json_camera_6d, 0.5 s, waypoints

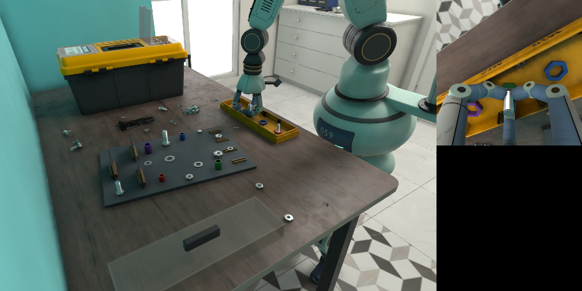R 107 -109 1003, -2 85 53, -45 47 -76, 7, tips 0 -13 130, 10 6 130, -9 5 130. Base. Camera 453, -1 -85 -53
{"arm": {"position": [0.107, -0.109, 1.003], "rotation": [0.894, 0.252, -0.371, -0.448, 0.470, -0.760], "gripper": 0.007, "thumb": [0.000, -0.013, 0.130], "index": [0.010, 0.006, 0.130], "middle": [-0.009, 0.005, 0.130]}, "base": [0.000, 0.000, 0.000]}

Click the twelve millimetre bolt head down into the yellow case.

{"arm": {"position": [0.108, -0.106, 1.005], "rotation": [0.894, 0.241, -0.377, -0.448, 0.473, -0.759], "gripper": 0.000, "thumb": [0.000, -0.008, 0.130], "index": [0.005, 0.001, 0.129], "middle": [-0.003, 0.002, 0.128]}, "base": [0.000, 0.000, 0.000]}
